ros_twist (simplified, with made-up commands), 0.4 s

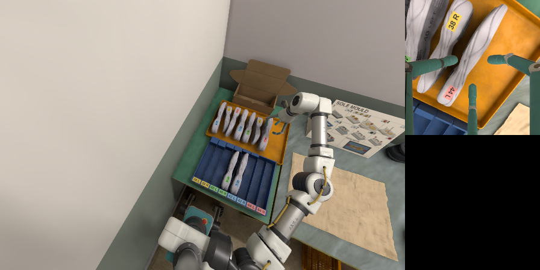R 807 -214 129, 9 6 -99, 2 -100 -5, 58, tips 0 -35 200, 31 18 199, -31 18 200. Base. Camera 227 19 905, 40 19 -90, 41 -91 -1

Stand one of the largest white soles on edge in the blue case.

twist: {linear: {x: 0.001, y: 0.004, z: -0.073}, angular: {x: 0.00, y: 0.00, z: 0.00}}
gripper: {position: 0.058}
thumb: {thumb_x: 0.000, thumb_y: 0.000, thumb_z: 0.000}
index: {index_x: 0.000, index_y: 0.000, index_z: 0.000}
middle: {middle_x: 0.000, middle_y: 0.000, middle_z: 0.000}
cmd_vel: {linear: {x: 0.000, y: 0.000}, angular: {z: 0.000}}
